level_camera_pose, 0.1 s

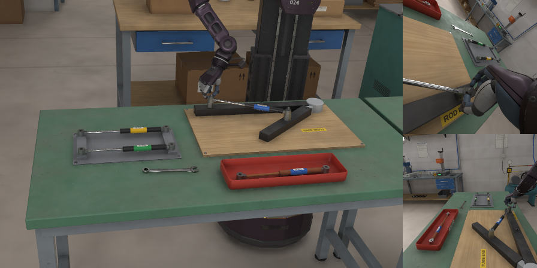R 82 778 1699, 0 100 2, -66 1 -75, 12, tips 14 22 91, 14 57 92, 6 37 62, -8 33 53, -18 32 48. Base. Camera 843, 3 48 88, 100 -6 0
R521694675500600502434501425012t500500500i500500500m500500500r500500500l500500500 B500500500

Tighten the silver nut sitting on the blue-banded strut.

R520694674500600501483500401012r500500501
